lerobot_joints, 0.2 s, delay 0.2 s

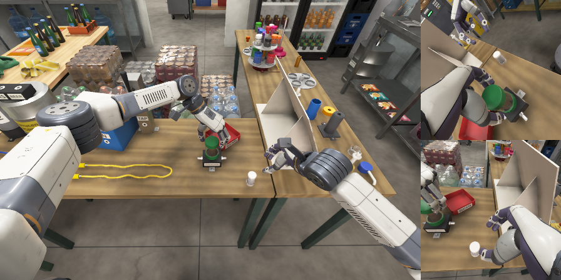R joints 28 40 -42 119 27 -68 75, 530 -107 143, 9 49 -87, 98 -19 0, 46, tips 15 16 124, 24 77 125, 6 77 125, -10 40 66, -21 39 60. L joints 75 25 -87 60 116 -68 -76, 609 89 121, 0 0 -100, 20 98 0, 61, tips 15 -9 124, 24 -85 125, 6 -85 126, -10 -41 66, -21 -39 59. Torso joints 772. Base. Head 10 48. Camera 128 14 662, 67 11 -74, 17 -99 0
{"right_j1.pos": 27.9, "right_j2.pos": 40.0, "right_j3.pos": -42.0, "right_j4.pos": 119.2, "right_j5.pos": 27.4, "right_j6.pos": -67.6, "right_j7.pos": 74.9, "right_grip.pos": 48, "right_thumb_x.pos": 15.0, "right_thumb_y.pos": 16.3, "right_thumb_z.pos": 124.4, "right_index_x.pos": 23.9, "right_index_y.pos": 77.0, "right_index_z.pos": 125.5, "right_middle_x.pos": 5.9, "right_middle_y.pos": 77.1, "right_middle_z.pos": 125.4, "right_ring_x.pos": -10.3, "right_ring_y.pos": 40.5, "right_ring_z.pos": 65.9, "right_little_x.pos": -21.3, "right_little_y.pos": 39.1, "right_little_z.pos": 59.5, "left_j1.pos": 75.1, "left_j2.pos": 25.3, "left_j3.pos": -86.8, "left_j4.pos": 60.0, "left_j5.pos": 116.0, "left_j6.pos": -68.3, "left_j7.pos": -76.1, "left_grip.pos": 63, "left_thumb_x.pos": 14.7, "left_thumb_y.pos": -8.7, "left_thumb_z.pos": 124.5, "left_index_x.pos": 24.0, "left_index_y.pos": -84.6, "left_index_z.pos": 125.3, "left_middle_x.pos": 5.9, "left_middle_y.pos": -84.6, "left_middle_z.pos": 125.5, "left_ring_x.pos": -9.8, "left_ring_y.pos": -40.5, "left_ring_z.pos": 66.0, "left_little_x.pos": -21.4, "left_little_y.pos": -38.9, "left_little_z.pos": 59.4, "t1.pos": 771.5, "forward.pos": 0.0, "left.pos": 0.0, "turn_left.pos": 0.0, "pan.pos": 9.6, "tilt.pos": 47.5}

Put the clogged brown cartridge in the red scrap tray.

{"right_j1.pos": 27.9, "right_j2.pos": 40.0, "right_j3.pos": -42.0, "right_j4.pos": 119.3, "right_j5.pos": 27.4, "right_j6.pos": -67.7, "right_j7.pos": 75.0, "right_grip.pos": 47, "right_thumb_x.pos": 15.1, "right_thumb_y.pos": 16.3, "right_thumb_z.pos": 124.4, "right_index_x.pos": 23.8, "right_index_y.pos": 76.9, "right_index_z.pos": 125.5, "right_middle_x.pos": 6.0, "right_middle_y.pos": 76.9, "right_middle_z.pos": 124.9, "right_ring_x.pos": -10.3, "right_ring_y.pos": 40.7, "right_ring_z.pos": 65.8, "right_little_x.pos": -20.6, "right_little_y.pos": 39.3, "right_little_z.pos": 60.1, "left_j1.pos": 76.8, "left_j2.pos": 7.2, "left_j3.pos": -86.2, "left_j4.pos": 29.6, "left_j5.pos": 114.3, "left_j6.pos": -97.2, "left_j7.pos": -117.6, "left_grip.pos": 53, "left_thumb_x.pos": 14.7, "left_thumb_y.pos": -13.7, "left_thumb_z.pos": 124.5, "left_index_x.pos": 24.0, "left_index_y.pos": -79.6, "left_index_z.pos": 125.3, "left_middle_x.pos": 5.9, "left_middle_y.pos": -79.6, "left_middle_z.pos": 125.5, "left_ring_x.pos": -9.9, "left_ring_y.pos": -40.6, "left_ring_z.pos": 66.2, "left_little_x.pos": -21.2, "left_little_y.pos": -38.9, "left_little_z.pos": 59.4, "t1.pos": 771.5, "forward.pos": 0.0, "left.pos": -0.1, "turn_left.pos": 0.0, "pan.pos": 9.6, "tilt.pos": 47.5}
